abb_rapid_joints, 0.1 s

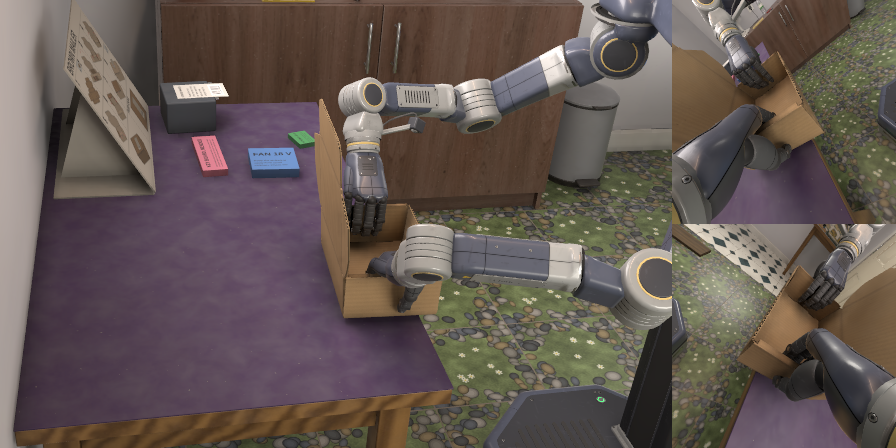R joints 26 57 -54 62 77 -84 -64, 559 -105 33, 1 0 -100, 7 100 1, 3, tips 16 34 124, 24 52 125, 4 53 124, -13 53 121, -28 53 110. L joints 31 65 -66 52 99 -82 -78, 565 136 32, -2 -12 -99, 1 99 -12, 11, tips 15 -47 122, 21 -72 125, 4 -73 124, -13 -74 121, -27 -79 109. Torso joints 498. Base. Camera 968 1250 876, -21 -83 -51, -98 21 7
T_ROB_R: MoveAbsJ [26.3,57.5,-53.5,62.2,77.2,-84.2,-64.3], vmax, fine, tool0;
T_ROB_R: g_MoveTo 3.5;
T_ROB_R: Set_thumb [15.9,33.8,124.0];
T_ROB_R: Set_index [23.7,51.7,124.7];
T_ROB_R: Set_middle [4.0,52.8,124.4];
T_ROB_R: Set_ring [-12.6,53.5,120.6];
T_ROB_R: Set_little [-27.5,52.8,109.7];
T_ROB_L: MoveAbsJ [31.3,64.9,-65.9,51.9,98.8,-82.3,-77.6], vmax, fine, tool0;
T_ROB_L: g_MoveTo 10.8;
T_ROB_L: Set_thumb [15.2,-46.8,121.6];
T_ROB_L: Set_index [21.2,-71.7,124.7];
T_ROB_L: Set_middle [3.9,-73.3,124.1];
T_ROB_L: Set_ring [-12.5,-73.8,121.2];
T_ROB_L: Set_little [-27.4,-79.3,109.3];
Set_torso [498.5];
Set_base [0.0,0.0,0.0];

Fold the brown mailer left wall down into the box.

T_ROB_R: MoveAbsJ [26.0,56.7,-53.9,60.8,76.9,-83.4,-65.1], vmax, fine, tool0;
T_ROB_R: g_MoveTo 0.0;
T_ROB_R: Set_thumb [19.2,64.6,110.2];
T_ROB_R: Set_index [20.1,38.2,118.6];
T_ROB_R: Set_middle [4.5,46.3,121.6];
T_ROB_R: Set_ring [-11.7,50.0,119.9];
T_ROB_R: Set_little [-27.2,50.4,108.9];
T_ROB_L: MoveAbsJ [31.1,64.9,-65.7,51.5,99.1,-82.3,-77.7], vmax, fine, tool0;
T_ROB_L: g_MoveTo 0.3;
T_ROB_L: Set_thumb [17.2,-65.8,113.6];
T_ROB_L: Set_index [20.6,-61.3,122.4];
T_ROB_L: Set_middle [4.2,-69.8,122.7];
T_ROB_L: Set_ring [-12.3,-69.8,120.5];
T_ROB_L: Set_little [-27.4,-77.3,109.3];
Set_torso [497.7];
Set_base [0.0,0.1,0.0];
